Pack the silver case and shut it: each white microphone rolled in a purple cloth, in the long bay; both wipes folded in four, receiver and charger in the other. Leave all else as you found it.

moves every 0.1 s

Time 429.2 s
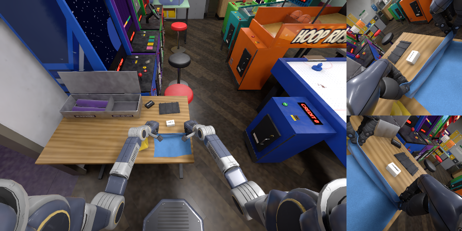C552 R525689364496599511459488591000t515537625i522549625m505547626r488547622l472549610e565630261 L474686361504599509466510407000t515458624i517447626m504453625r488453622l473440609e447632255 E500552

R502503483508500503500 L499503480509500497500
R502504483508500503500 L500504480508500497500
R502504484508500504500 L500505481508500497500
R501504484508499504500 L500505481508500497500
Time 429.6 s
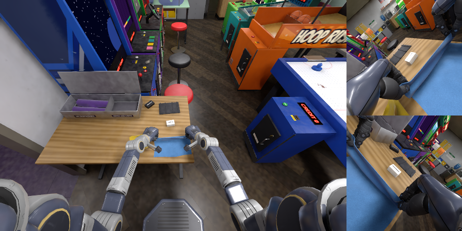C552 R525691357489597524460474588000t515537625i522549625m505547626r488547622l472549610e561632249 L474688352509597523467524409000t515458624i517447626m504453625r488453622l473440609e448633242 E500552

R501506484507499503500 L500506481509500497500
R502505485507500503500 L500507482509500497500
R501506486507500503500 L500507483508500497500
R502506487507500503500 L500508484507500497500
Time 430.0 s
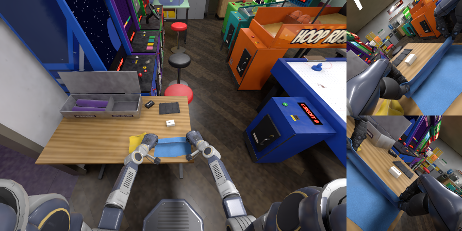C552 R525693352484593534462463585000t515537625i522549625m505547626r488547622l472549610e555633240 L475691346513593535468537413000t515458624i517448626m504453625r488453622l473440609e449632232 E500552

R502507488507500502500 L500509485507500498500
R501507489506500502500 L500509487507500498500e504498489
R501507489506500502500 L500510488506500498500
R502507490506500502500 L500509489506500498500
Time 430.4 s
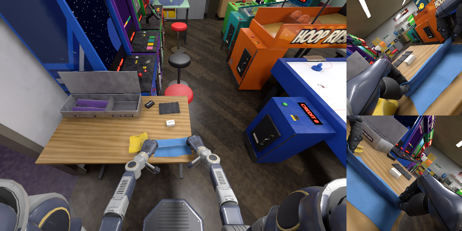C552 R526696347481589542464454581000t515537625i522549625m505547626r488547622l472549610e550632235 L475695340517589543470546417000t515459624i517448626m504453625r488453622l473440609e450631227 E500552

R501506491505500502500 L500508490506500499500
R501505493504500502500 L499506492505500499500
R501503496503500501500 L500504495503500499500
L500501498
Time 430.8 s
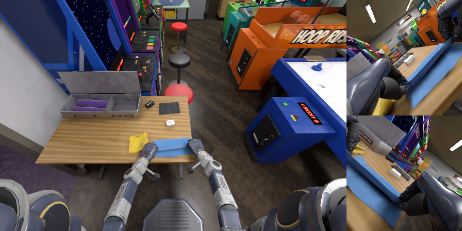C552 R526698345479585548465448578000t515537625i522549625m505547626r488547622l472549610e547632234 L475698337518585549471552420000t515459624i517448626m504453625r488453622l473440609e453630226 E500552

hold
hold
R500500498499500500500 L500500498
R500501496498501499500 L500501497498499501500
